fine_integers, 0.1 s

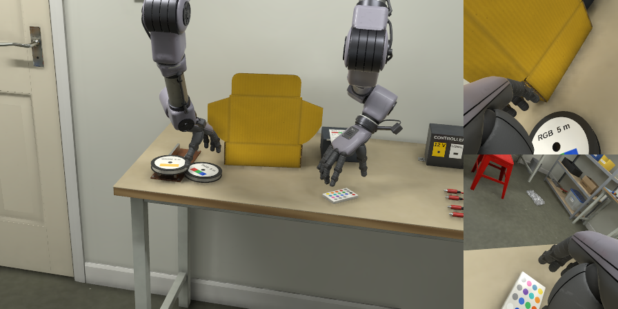R -1 -207 62, 0 0 -100, -67 75 0, 96, tips 15 -12 123, 26 105 124, 5 106 125, -16 106 122, -40 102 103. L 21 210 60, 0 0 -100, -94 34 0, 96, tips 15 23 118, 27 -116 118, 5 -117 119, -17 -117 115, -42 -112 96. Base. Camera -1557 -214 777, 90 19 -40, 22 -98 3
-80,-20657,6214,11174,-29314,-29,9600,1501,-1208,12305,2592,10545,12443,500,10635,12531,-1610,10621,12173,-3973,10203,10318,2099,20994,6021,18039,-25715,-80,9600,1487,2285,11788,2707,-11572,11821,500,-11656,11881,-1723,-11705,11500,-4192,-11187,9626,0,0,0

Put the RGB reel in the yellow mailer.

-130,-20635,6069,11170,-29307,-38,9600,1499,-1201,12307,2592,10539,12445,500,10631,12533,-1610,10615,12175,-3972,10200,10320,2194,20950,5876,18038,-25722,-52,9600,1519,2290,11783,2711,-11638,11807,500,-11669,11889,-1677,-11726,11559,-4187,-11253,9594,-9,20,0
